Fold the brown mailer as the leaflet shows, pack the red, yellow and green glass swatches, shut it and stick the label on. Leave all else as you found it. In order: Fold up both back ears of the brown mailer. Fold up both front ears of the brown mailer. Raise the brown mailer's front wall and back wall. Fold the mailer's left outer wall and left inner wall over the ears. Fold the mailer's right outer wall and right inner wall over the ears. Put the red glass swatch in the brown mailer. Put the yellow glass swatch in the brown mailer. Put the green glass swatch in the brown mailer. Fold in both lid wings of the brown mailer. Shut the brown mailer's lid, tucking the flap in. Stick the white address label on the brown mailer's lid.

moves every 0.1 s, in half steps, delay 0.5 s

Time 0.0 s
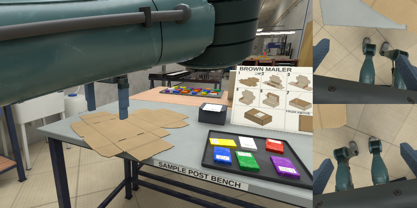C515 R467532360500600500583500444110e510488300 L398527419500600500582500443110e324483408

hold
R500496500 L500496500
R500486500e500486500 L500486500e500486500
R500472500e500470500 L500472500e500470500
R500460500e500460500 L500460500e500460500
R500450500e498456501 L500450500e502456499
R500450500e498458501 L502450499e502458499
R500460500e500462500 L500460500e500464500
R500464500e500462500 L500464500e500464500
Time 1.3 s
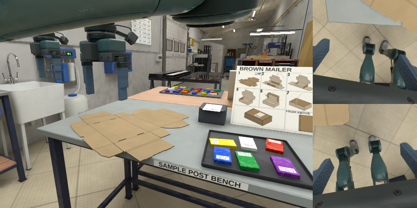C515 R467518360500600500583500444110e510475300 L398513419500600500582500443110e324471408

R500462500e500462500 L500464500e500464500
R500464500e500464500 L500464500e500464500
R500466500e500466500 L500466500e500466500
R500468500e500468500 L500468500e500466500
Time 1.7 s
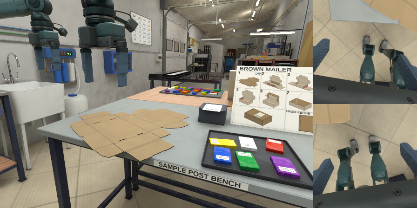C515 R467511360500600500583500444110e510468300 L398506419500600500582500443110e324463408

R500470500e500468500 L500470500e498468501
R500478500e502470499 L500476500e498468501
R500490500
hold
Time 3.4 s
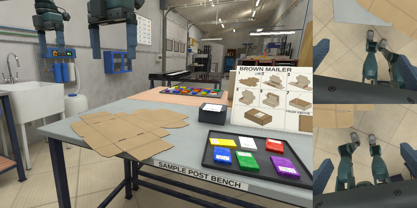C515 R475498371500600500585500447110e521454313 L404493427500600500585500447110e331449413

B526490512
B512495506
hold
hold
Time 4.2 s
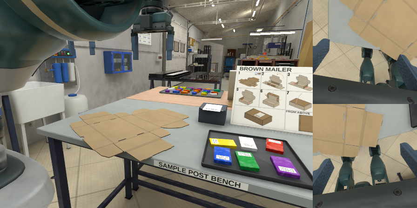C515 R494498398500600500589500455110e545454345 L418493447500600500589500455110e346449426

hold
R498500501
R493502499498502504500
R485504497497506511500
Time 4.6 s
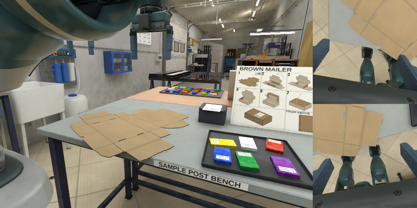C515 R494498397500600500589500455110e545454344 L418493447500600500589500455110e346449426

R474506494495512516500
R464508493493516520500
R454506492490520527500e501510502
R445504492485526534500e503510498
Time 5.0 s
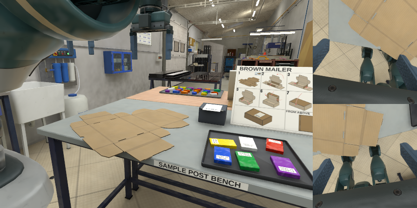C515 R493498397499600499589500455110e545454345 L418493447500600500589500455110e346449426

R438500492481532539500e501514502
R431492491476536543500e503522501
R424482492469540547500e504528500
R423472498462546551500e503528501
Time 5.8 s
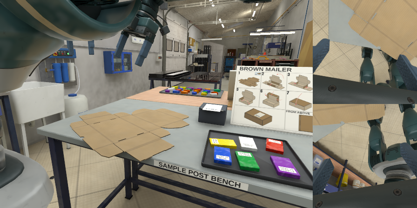C515 R470498394451586488558522422110e546461345 L418493447500600500589500455110e346449426

R459428549416556559500e498536501
R476432562407554562500e499540498
R492440576398550563500e497538499
R506456588389546563500e497536499
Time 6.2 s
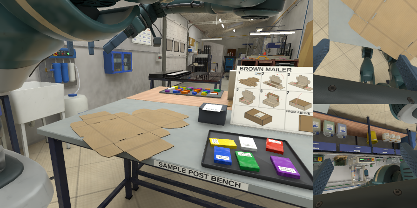C515 R454487397416553487515501401110e546468345 L418493447500600500589500455110e346449426

R519474598384542563500
R529504603378538565500
R536532604372532566500
R537564598368530568500e492530502
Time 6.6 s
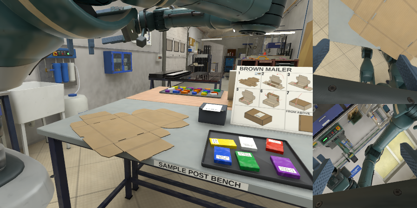C515 R449473410400506507491436424110e546476346 L418493447500600500589500455110e346449426

R536594588368528571500e490530503
R532622572368528571500
R527644551367528569500
R521662529366530567500
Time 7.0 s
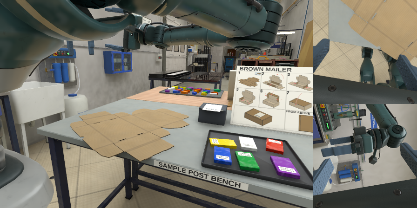C515 R454473432412481544523403504110e544484346 L418493447500600500589500455110e346449426

R516672505365534563500
R514672480369538553500
R517660461378540540500e489512509
R522636450392540525500e492496514
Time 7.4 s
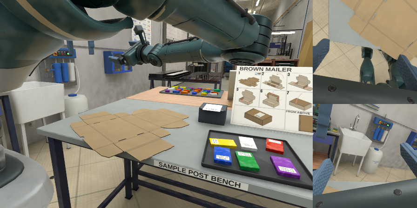C515 R462498448432500573570469564110e542490347 L418493447500600500589500455110e346449426

R531606450407538511500e495488515
R543580450422534501500e496484514
R551560453432532490500e495478516
R558538460444530483500e496470518
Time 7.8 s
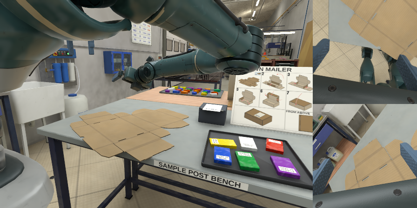C515 R465535445445547568580554527110e540494348 L418493447500600500589500455110e346449426

R562524463452526481500
R565512468460524479500
R562504472467522478500
R558496476472522479500
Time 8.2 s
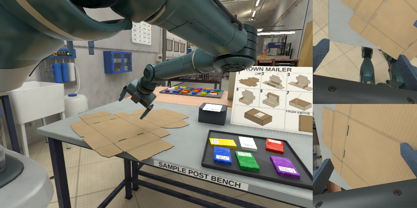C515 R474553434459581542577555470110e539490351 L418493447500600500589500455110e346449426

R553492479476520482500
R546488481478516482500
R539488484482514485500
R530490488487512489500
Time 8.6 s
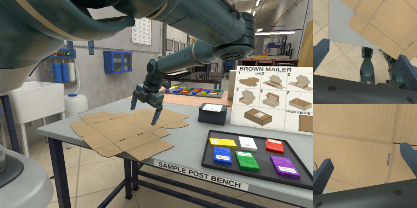C515 R488557427478595521575530441110e538484354 L418493447500600500589500455110e346449426

R523492492491508492500
R515494494493504492500
R507496496
R502498499499502498500
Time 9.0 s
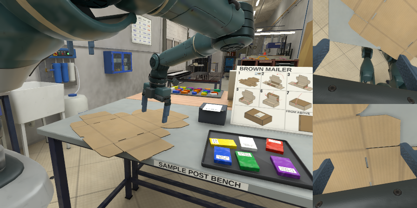C515 R498554422493599507569510428110e538480356 L418493447500600500589500455110e346449426

hold
R500500500
hold
L504506502
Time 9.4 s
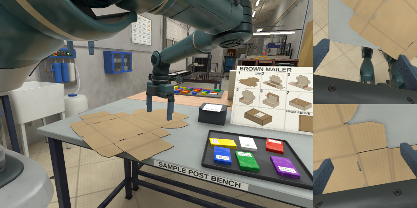C515 R502553421498600502566503425110e538479356 L418493447500600500589500455110e346449426

L509518508500504500500
L518534520500508500500
L529556532500510500500
L541574539499512498496
L545580543499514498500
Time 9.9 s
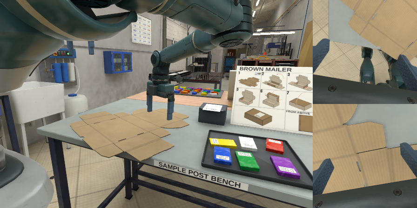C515 R502553421498600502565503424110e538479357 L418493447500600500589500455110e346449426

L545580543500516500495e550526520
L545580543502516499500e554528518
L544580544501516497500e556536517
L544580544499516498500e558538513
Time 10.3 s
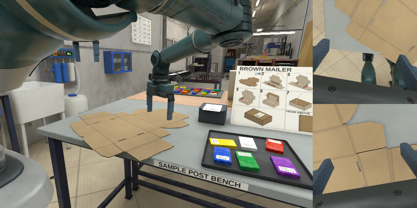C515 R502553421498600502565503424110e538479356 L424505453501600499586499448110e353454430

L544580544500516500497
L545580543502516499500
L545578543501514497500
L544578544501514497500
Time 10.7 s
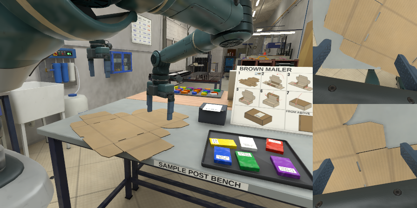C515 R502553421498600502565503424110e538479356 L434522463501600499579498439105e365461434

L539570540502514499500
L530550529502510499500
L519530517502506499497
L507512508502502499497
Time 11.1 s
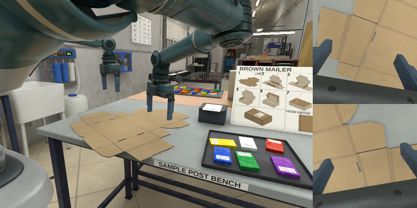C515 R502553421498600502565503424110e538479356 L444540472501600498571497430102e380471435

L502502503
L501500502500500500500
hold
hold
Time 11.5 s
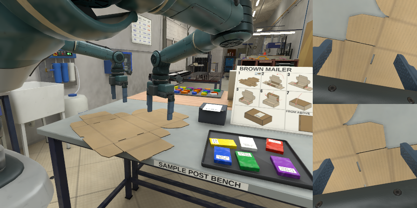C515 R502553421498600502565503424110e538479356 L450552478502600498565497424099e393479433

hold
R500516500500500500497 L500514500
R502536499500500500491 L500534500
R502564499 L502562499
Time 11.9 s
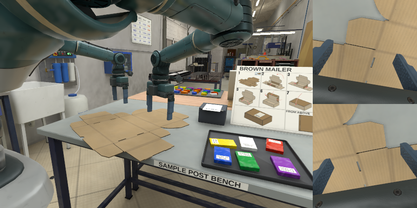C515 R502553421498600502565503424110e538479356 L451552479502600498565497424099e394480433

R502580499501500502500 L503580498
R501570497e489532501 L503570498
R500546500 L502546499
R492522507 L506522494
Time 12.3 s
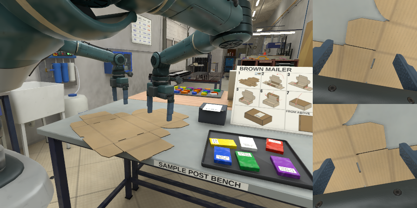C515 R502556421498600502565502424101e537481357 L451556479502600498565497424099e395482432

R488508511 L511510487
R486506515 L512504489
R487504514504498502497 L507504492
L506504494
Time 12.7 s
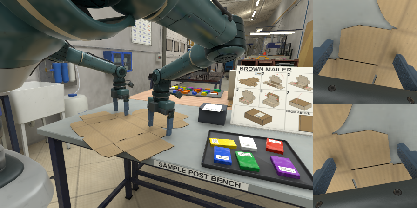C515 R502571420497600502565503424101e535488357 L451570478502600498565497424099e401490429

R492504507 Le503494501
hold
R491504508502500503500
hold
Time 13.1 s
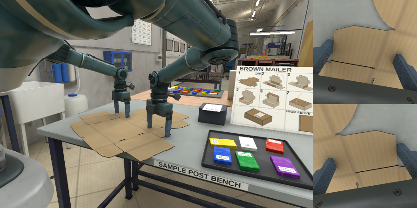C515 R501571422499600501565502424101e532488359 L453571477502600498566498425099e401491428

hold
R513504527504490502500 L510502497499490498500
R531502547504480502500 L512502498499480498500
R544504558504474502500 L517502497497476499500
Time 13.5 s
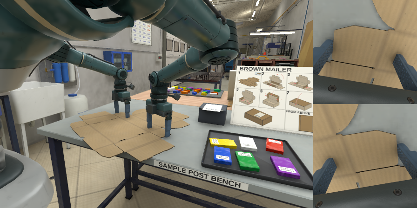C515 R501571422499600501565502424101e532488359 L453571477502600498566498425099e401490429

R544504562504472502500 L518502495497474499500
R546504566504470502500 L518502492499474498500
R541506564504470502500 L519500494499474498500
R532508553504476502500 L519498494501478502500
R520512535504484502500 L518490492503486505500
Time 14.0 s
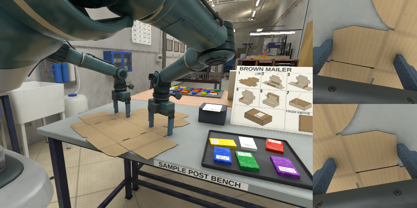C515 R506571427498600501572502431100e529489362 L453570477502600499573498431100e402490428

R510512522505490502500 L521470488499494498500
R503514514 L525454488489498485486
L530446488483500475500
L536448482481502467477
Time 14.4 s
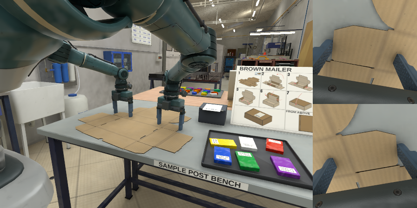C515 R516571439498600500584502446100e519492369 L454570477501600500585499447100e404490427

L543458478482502469500e466484510
L548472475484502472477
L550492474486502480500
L548512475488502484479
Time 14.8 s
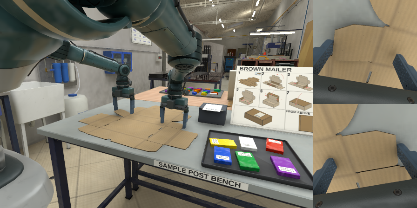C515 R519571441498600500587502450100e516492371 L455562477504600498587496452090e399485430

L550536474492500486500
L549554477494500490491
R497512506 L535574485495500491500
L532568487494500490500
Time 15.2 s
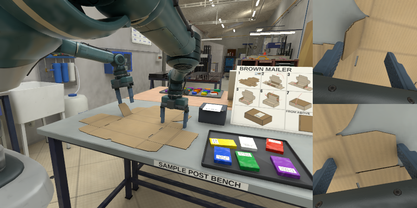C515 R519571441499600501587502450100e515492371 L462551473522597489585476453059e395482432

R497510506 L520556491496500493500
R495506507 L511546496
R492504509502496499500 L505530502
R487498510498498497500 L503520501
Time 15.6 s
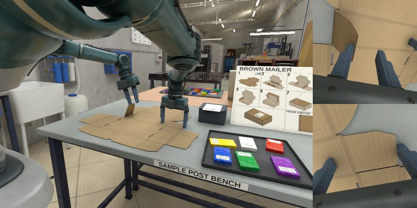C515 R519571442498600501587502450100e516492371 L472557467529594484583467454038e401489429

R481482511
R477462513504498507489
R474446515512498521500e547472485
R470440517516498532477e552470475
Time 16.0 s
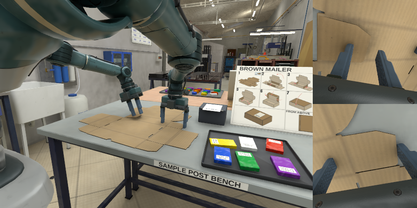C515 R519571442499600501587502450099e515492371 L475566466532593482581463455037e407493425

R462448522517498534500 L507518492498502497500
R455460526517498530477
R451480528514498524500
R450502529509498520479
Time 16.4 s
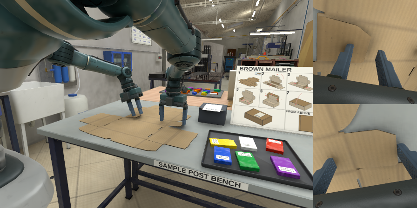C515 R518565442499600501587501450093e520488370 L475566467532593483582464455038e408493425

R447524528507498517500
R449546527505498513488
R459570521504498511500
R471584514503500510500
